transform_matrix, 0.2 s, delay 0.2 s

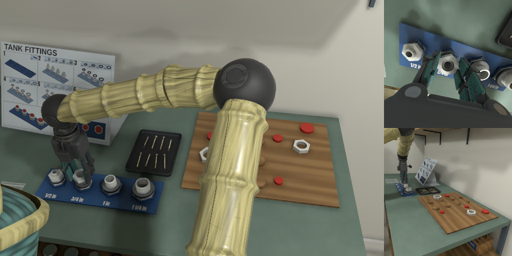R 600 167 69, 0 0 -100, -1 -100 0, 42. Base. Camera -39 -262 869, 73 11 -67, 14 -99 -1
matrix: 1.000 -0.010 0.003 0.600 -0.010 -1.000 0.000 0.167 0.003 0.000 -1.000 0.069; gripper: 0.042
base: 0.000 0.000 0.000

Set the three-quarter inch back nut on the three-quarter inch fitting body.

matrix: 1.000 -0.010 0.003 0.600 -0.010 -1.000 0.000 0.167 0.003 0.000 -1.000 0.061; gripper: 0.037
